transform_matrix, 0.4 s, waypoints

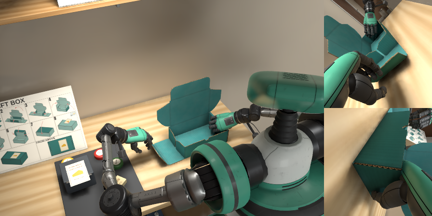R 521 -119 884, 71 0 -70, 0 100 0, 4, tips 14 38 124, 20 57 123, 5 58 124, -12 58 121, -28 59 109. L 491 263 938, 16 -24 -96, 0 97 -24, 23, tips 15 -28 124, 21 -67 126, 4 -66 125, -12 -66 121, -28 -69 109. Base. Camera -448 554 1912, 73 -30 -61, -41 -91 -4
right matrix: -0.703 -0.001 0.711 0.521 0.001 1.000 0.002 -0.119 -0.711 0.002 -0.703 0.884; gripper: 0.004; thumb: 0.014 0.038 0.124; index: 0.020 0.057 0.123; middle: 0.005 0.058 0.124; ring: -0.012 0.058 0.121; little: -0.028 0.059 0.109
left matrix: -0.987 -0.002 0.163 0.491 -0.042 0.970 -0.241 0.263 -0.158 -0.245 -0.957 0.938; gripper: 0.023; thumb: 0.015 -0.028 0.124; index: 0.021 -0.067 0.126; middle: 0.004 -0.066 0.125; ring: -0.012 -0.066 0.121; little: -0.028 -0.069 0.109
base: 0.000 0.000 0.000

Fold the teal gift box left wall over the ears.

right matrix: -0.684 -0.006 0.729 0.521 -0.004 1.000 0.004 -0.121 -0.729 0.000 -0.684 0.873; gripper: 0.000; thumb: 0.018 0.061 0.114; index: 0.021 0.051 0.121; middle: 0.004 0.053 0.123; ring: -0.012 0.057 0.121
left matrix: -0.987 -0.002 0.162 0.496 -0.085 0.861 -0.502 0.223 -0.139 -0.509 -0.850 0.892; gripper: 0.024; ring: -0.012 -0.067 0.121
